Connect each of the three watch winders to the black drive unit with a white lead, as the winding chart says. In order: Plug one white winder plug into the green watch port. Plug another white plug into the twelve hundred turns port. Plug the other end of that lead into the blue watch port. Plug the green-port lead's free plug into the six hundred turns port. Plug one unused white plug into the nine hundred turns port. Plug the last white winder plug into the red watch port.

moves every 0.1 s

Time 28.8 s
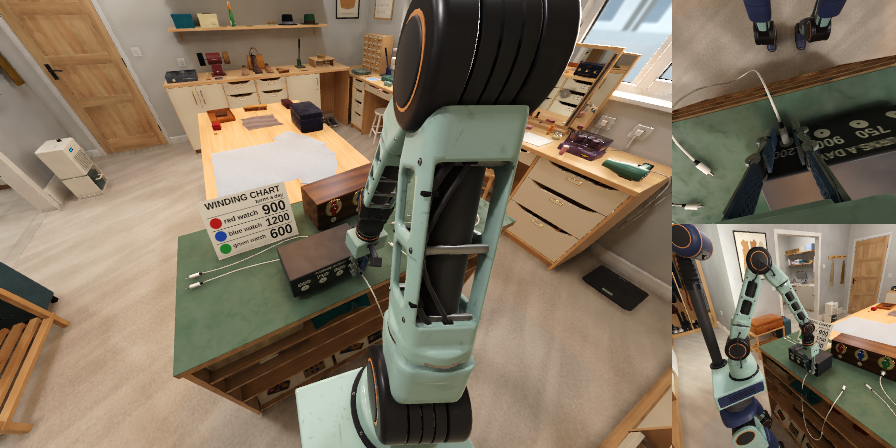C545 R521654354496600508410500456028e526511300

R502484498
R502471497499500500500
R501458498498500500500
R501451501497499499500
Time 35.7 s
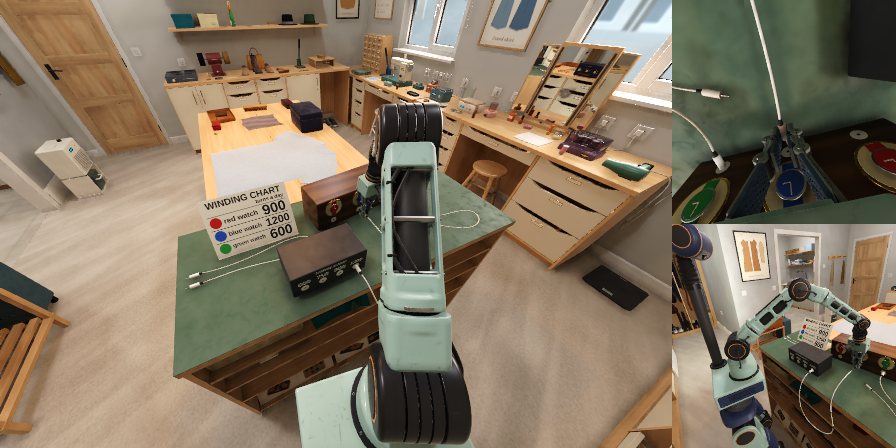C545 R532653422492599513415501447011e529540337

hold
hold
hold
hold
R499501504502500502500
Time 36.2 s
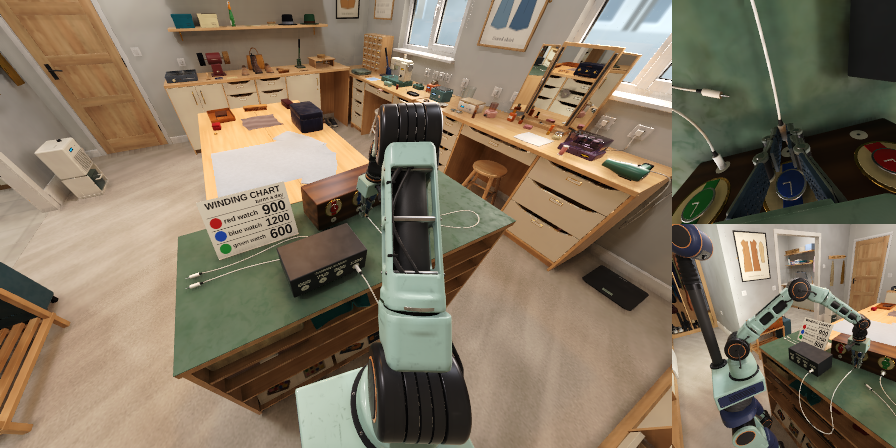C545 R532653422492599514415500447011e529540337

R498502507504501503500
R498503507504501502500
R497502507503500501500
R497501505501500501500
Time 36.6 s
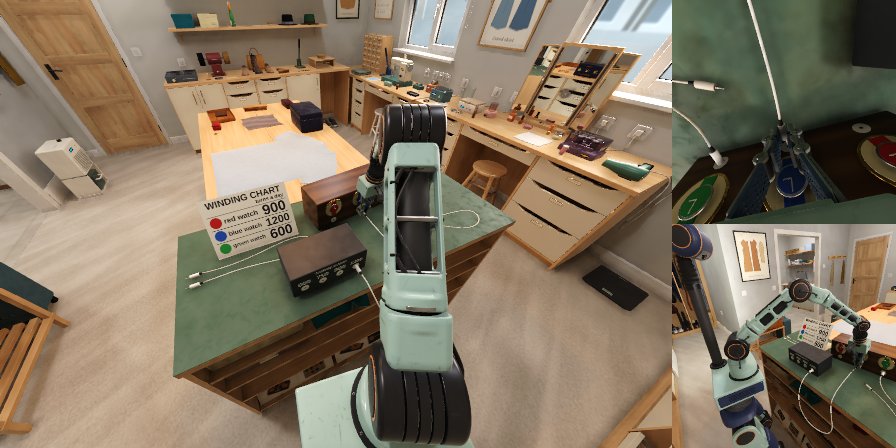C545 R531654425489598519415501448011e530540337

R497500505
R497499505
R497500505
hold
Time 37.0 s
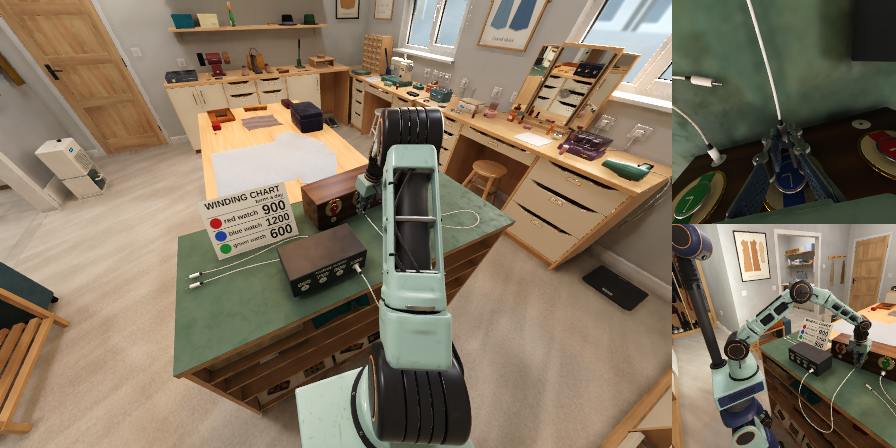C544 R530654426489598518415500448011e530541339

hold
hold
hold
R496500506
R494500509
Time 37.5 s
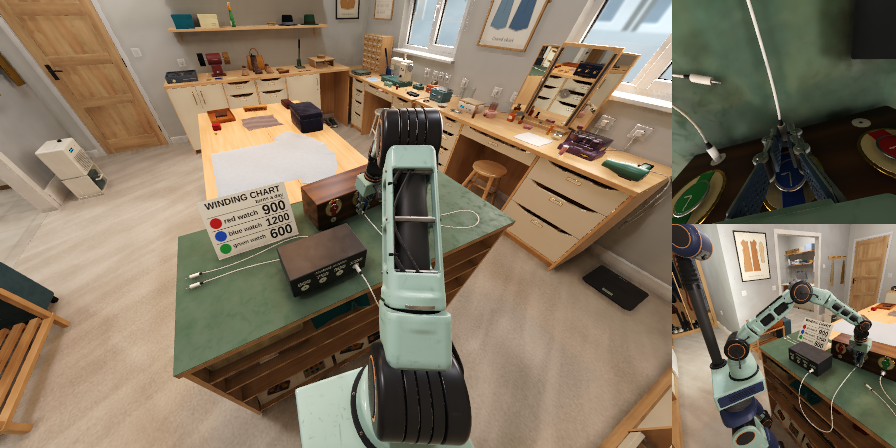C544 R529654427489598518415500448011e530542339

R493500510
R493500511
R493500511
hold
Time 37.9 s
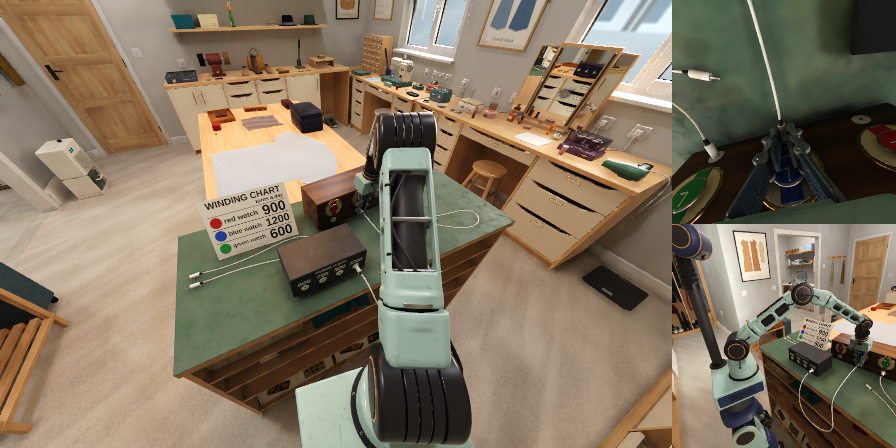C544 R528654429489598517415500448011e529544341

hold
R497500505
R499500502
R500500500
